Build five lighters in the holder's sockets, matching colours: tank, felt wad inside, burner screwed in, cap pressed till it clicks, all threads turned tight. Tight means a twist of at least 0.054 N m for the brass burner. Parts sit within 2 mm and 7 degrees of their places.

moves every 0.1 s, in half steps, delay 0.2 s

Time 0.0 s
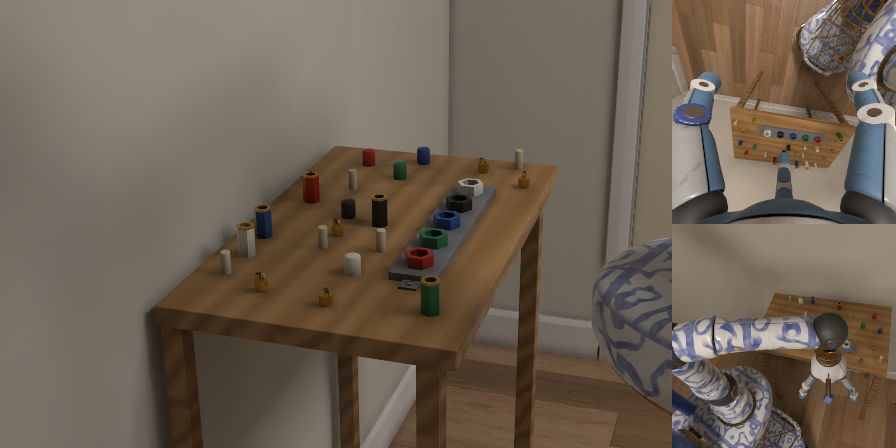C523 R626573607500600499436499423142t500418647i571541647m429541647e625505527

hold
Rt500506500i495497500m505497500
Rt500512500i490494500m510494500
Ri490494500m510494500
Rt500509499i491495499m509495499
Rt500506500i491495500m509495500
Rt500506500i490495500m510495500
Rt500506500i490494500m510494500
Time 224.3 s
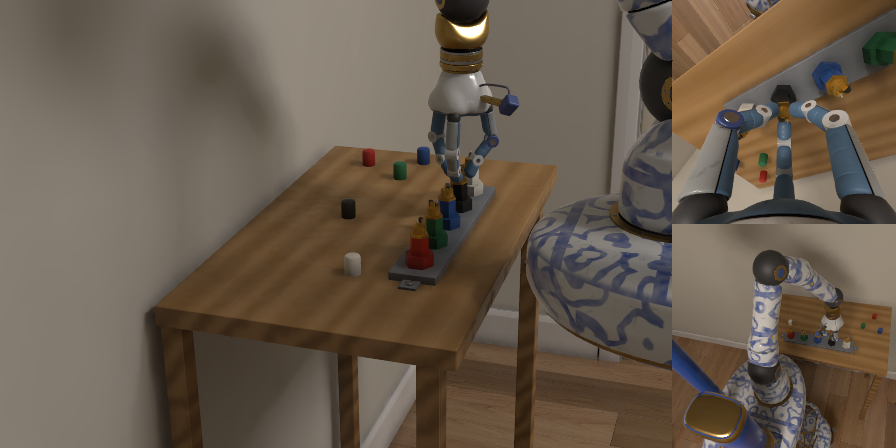C523 R541638627500600500402500482016t500484646i513508646m486508646e565514579

R500498502500570500500t500515492
R500498500500590500500t500517491i479489487m520488487
R500500500500604500500i478489486
R500500500500608500500
R500500500500608502500m519487487e471512478
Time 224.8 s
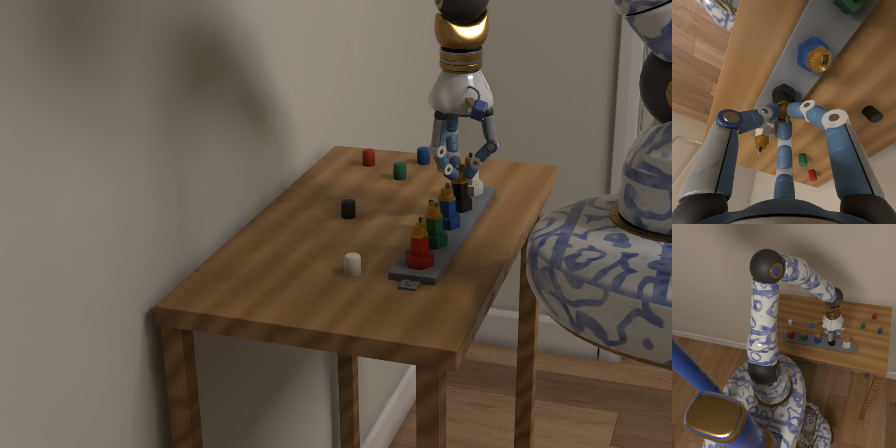C523 R542638627500600500410500543010t500487646i512506645m490507645e562515577

R500500500500608502500
R500500500500608500500
R500500500500610500500
R500500500500608502500i477490486m518486487
R500500500500608502500
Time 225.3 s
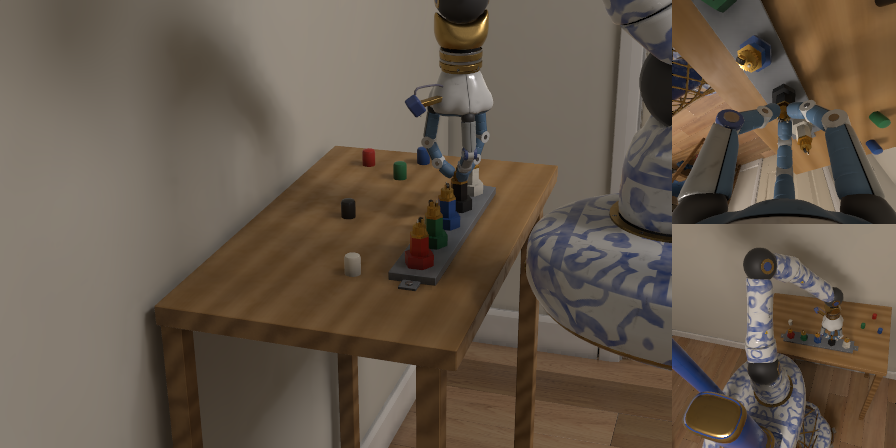C523 R542638627500600500492500600010t500487646i512506645m490507645e554518571

R500500500500608500500e462526472
R500500500500608500500
R500500500500608500500
R502500500500610500500
R500500500500608500500e462534474
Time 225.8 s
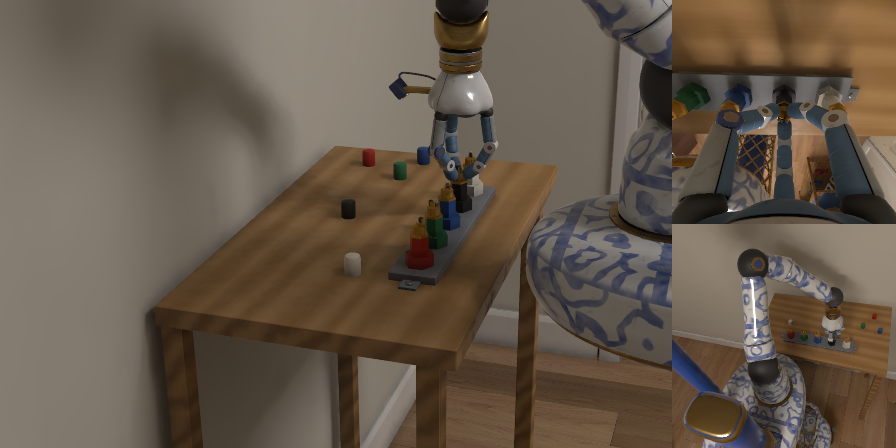C523 R542638627500600500582500557010t500487646i512506645m490507645e545524564

R500500500500608502500
R500500500500608502500i477491485
R500500500500608500500e465540478
R500500500500608500500
R500502500500608500500
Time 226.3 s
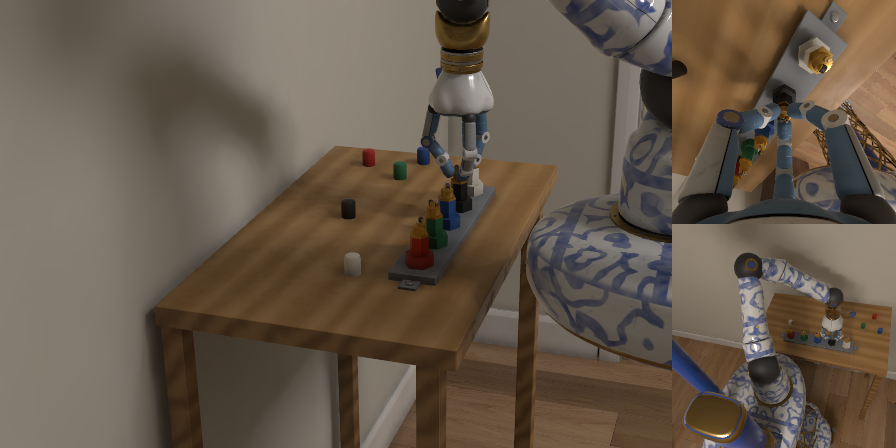C523 R542638627500600500590500457010t500487646i511506645m489507645e536533558

R502500500500604500500
R500500500500578500500e479532489
R500500500500548500500
R500500500500520500500
R500500500500506500500
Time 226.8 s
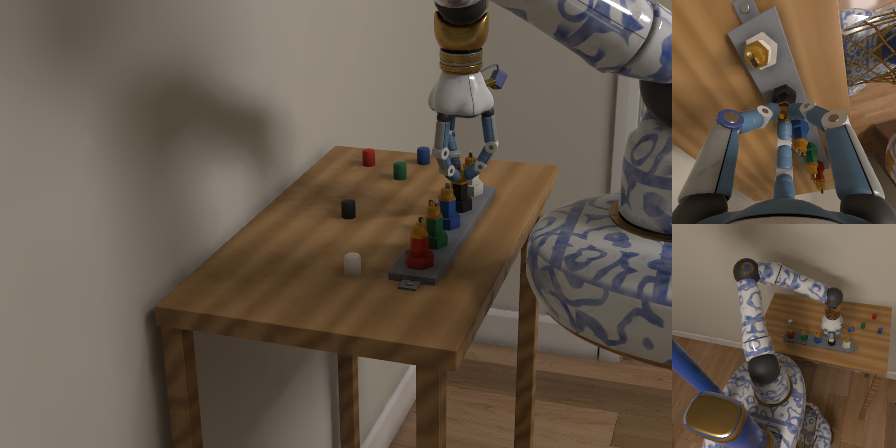C523 R542639627500600500529500404010t500487646i511506645m489507645e528543553

hold
hold
Rt500513493i483493489m514489490
R500500500500496500500t500504498i494498497m505496497
R500500500500478500500t500499500i501500500m499500500
R500498500500454500500t500499500i501501500m499501500
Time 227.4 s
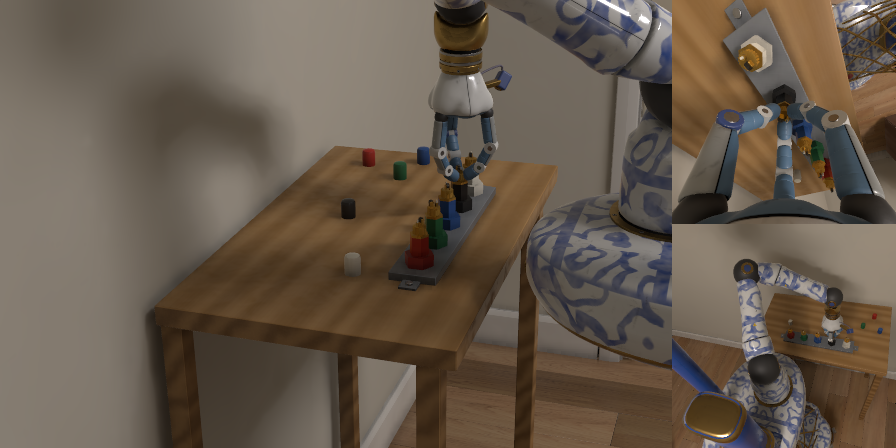C523 R542639627500600500519500402010t500487646i511506645m489507645e528544553

R500500500500426500500t500498500i501501500m499501500
R500500500500402500500t500498500i501501500m499501500
R500500500500392500500t500495500i504502500m496503500e525466515
R500498500500392498500t500495500i505502500m495503500
R500498500500392498500m495502501
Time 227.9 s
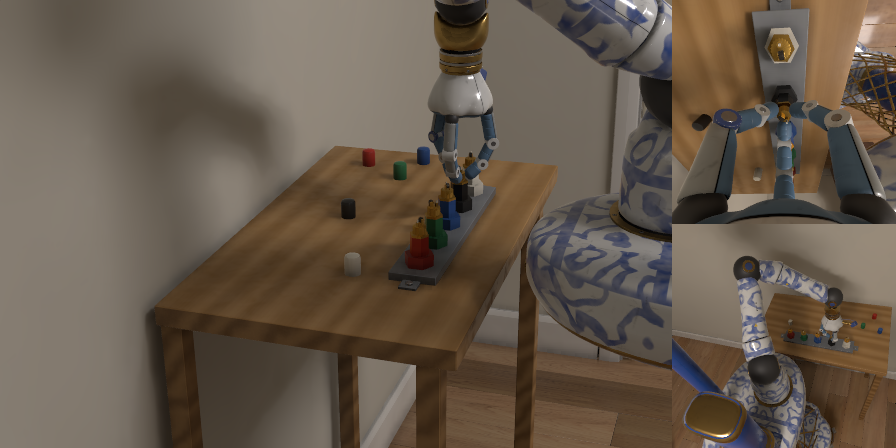C523 R542639627500600500568500426016t500484646i514508646m487508646e532538556

R502498502500392500500i503502501
R502500502500392500500
R500500500500392500500e533470520
R498498498500390500500
R500498500500390500500
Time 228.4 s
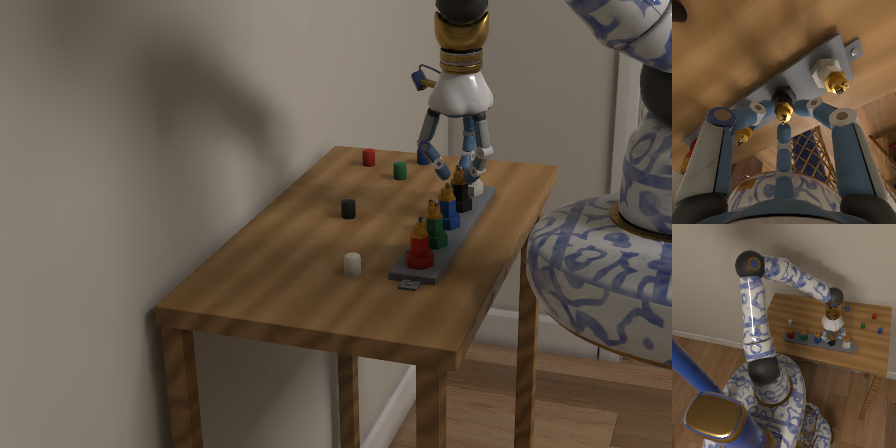C523 R542639627500600500598500521026t500479646i518511646m482510646e540528561

R502500500500392500500
R500500500500394498500
R500498500500392498500e527482522
R500500500500392500500
R500500500500392500500
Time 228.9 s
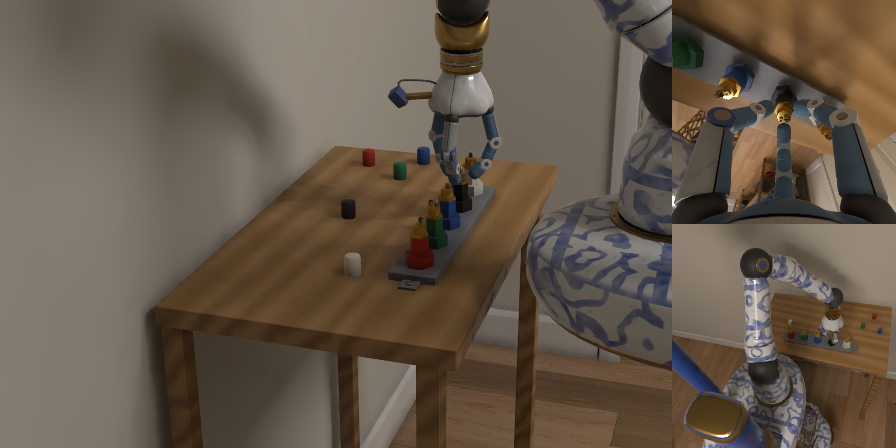C523 R542639627500600500540500592027t500479646i519511647m482510646e550521568

R500498500500392500500
R500498500500392500500
R500500500500392498500
R500500500500392498500e519494517
R500500500500392500500
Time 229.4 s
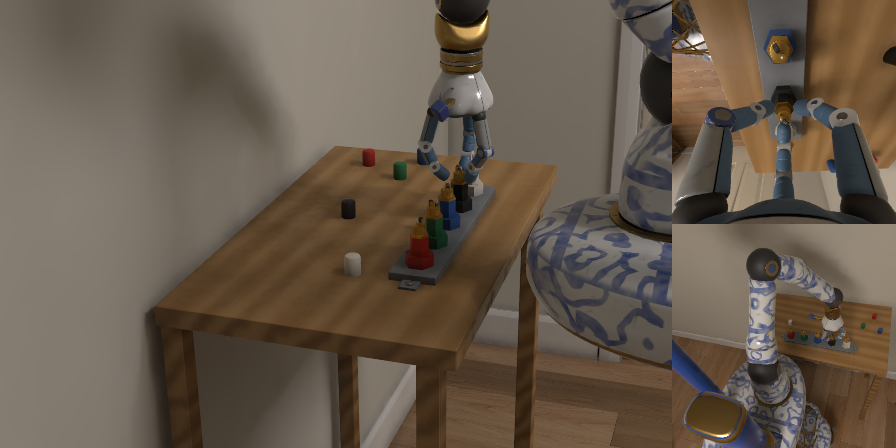C523 R542638627500600500433500574027t500479646i519511647m482510646e559516574

R500500500500392500500
R500500500500398500500
R500498500500438500500
R500500500500480500500
R500500500500496500500
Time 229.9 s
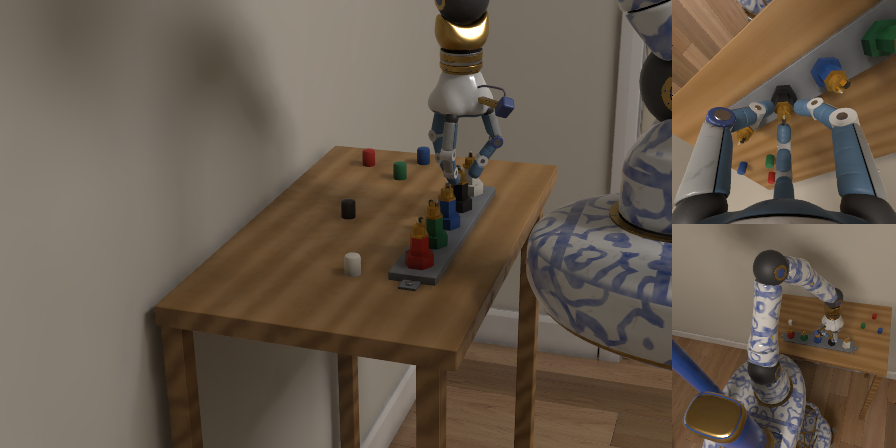C523 R541639627500600500402500481027t500479646i519511647m482510646e565514579

hold
hold
hold
Rt500502500i498498500m502499500
R500500500500502500500t500507500i493496500m507496500
Ri494497500m505497500
